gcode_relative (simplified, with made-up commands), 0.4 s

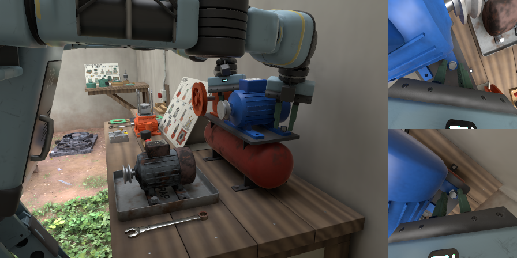R 649 -100 191, 0 16 -99, 72 -69 -11, 25. L 576 73 191, 0 -17 -99, -76 64 -11, 25. Base. Camera 185 -695 378, 32 91 -26, 94 -34 -2

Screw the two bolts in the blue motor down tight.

T1 G91 G1 X0.3 Y0.2 Z-0.3 A-3.1 B-6.6 C47.6 S25.3
T2 G91 G1 X0.4 Y-0.1 Z0.0 A2.8 B7.4 C47.5 S25.4
